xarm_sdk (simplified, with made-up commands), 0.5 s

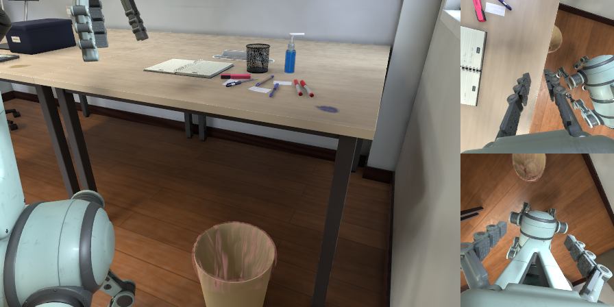R 331 42 948, 0 0 -100, 0 -100 0, 116. L 391 454 928, 27 -20 -94, -22 -97 14, 31. Camera 441 -592 1062, 18 86 -47, 98 -21 -1
right.set_servo_cartesian([330.7, 41.9, 948.5, -179.9, 0.1, 0.0])
right.set_gripper_position(850)
left.set_servo_cartesian([391.1, 453.9, 928.2, 171.5, -17.9, -10.2])
left.set_gripper_position(230)

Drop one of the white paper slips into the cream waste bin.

right.set_servo_cartesian([330.7, 42.0, 948.6, -180.0, 0.0, -0.1])
left.set_servo_cartesian([448.6, 476.8, 884.1, 169.6, -34.1, -19.9])
